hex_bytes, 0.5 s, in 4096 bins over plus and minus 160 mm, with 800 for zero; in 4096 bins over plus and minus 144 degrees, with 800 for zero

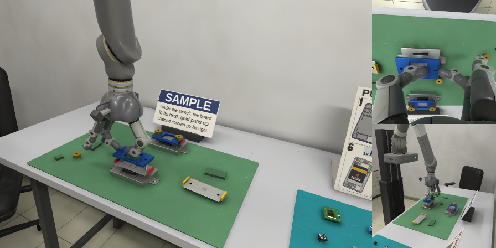R -154 365 616, -2 100 1, -89 -2 45, 22, tips 0 -25 159, 30 102 174, 0 20 160, -30 94 176. Camera 1254, 2 41 91, 100 -6 0

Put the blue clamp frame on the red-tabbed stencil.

8037F18398068017F9F41800800800800800800800800800800800800
